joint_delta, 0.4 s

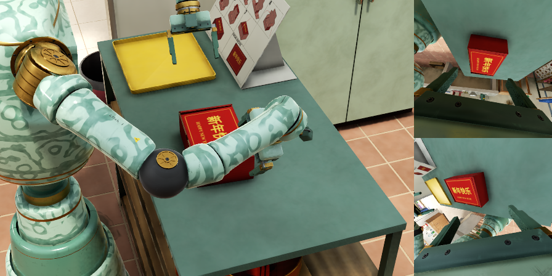R joints 63 56 -60 84 141 -101 53, 473 -271 225, -13 59 -80, -4 -81 -59, 109. L joints 55 47 -55 95 125 -88 141, 469 164 214, -6 -65 -76, 99 -15 5, 108. Torso joints 387. Base. Camera 41 -1409 1228, 22 75 -63, 96 -29 -2

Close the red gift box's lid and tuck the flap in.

done
